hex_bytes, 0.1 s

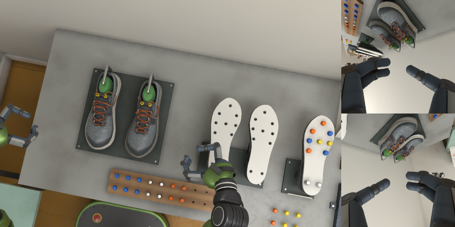R 45 1146 35, -64 54 55, -70 -10 -71, 30, tips 0 -24 130, 12 23 131, -12 23 131. L -431 1145 129, 73 61 33, -45 6 89, 30, tips 0 24 129, 12 -23 131, -12 -23 131. Base. Camera 1452, -1 99 13, 100 1 0

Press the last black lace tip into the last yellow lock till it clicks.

done
